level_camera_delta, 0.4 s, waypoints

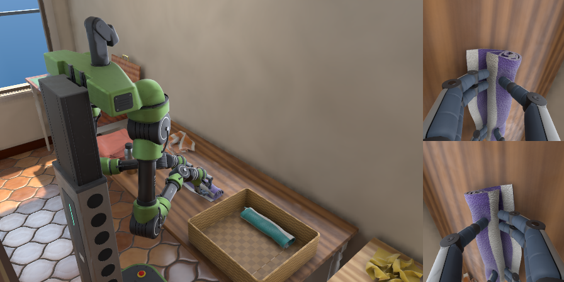R -12 1080 1450, 36 88 31, -67 47 -58, 16, tips 0 -17 145, 12 16 146, -12 16 146. L -118 1081 1565, 36 88 31, 67 -47 57, 16, tips 0 17 146, 12 -16 147, -12 -16 147. Base. Camera 1920, 0 48 88, 100 -1 0

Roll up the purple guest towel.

R493500494490500513514t500493500i500507500m500507500 L493500494490500513514t500507499i500493500m500493500
